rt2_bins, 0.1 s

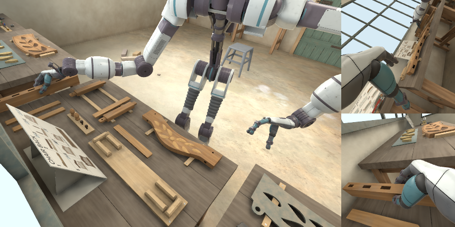R 625 -853 793, 69 -16 -70, -23 -97 0, 27, tips 20 33 153, 34 80 155, 9 82 154. L 299 411 807, 73 -24 -64, -26 78 -58, 119, tips 21 14 152, 33 -129 154, 9 -130 154. Base. Camera 1083 277 1465, -69 -33 -65, -49 87 7

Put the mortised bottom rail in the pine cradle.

0 129 130 135 128 128 130 228 128 128 128 128 128 128 128 128 128 128 128 128 128 128 128 0 128 128 128 128 128 128 128 128 128 128 128 128
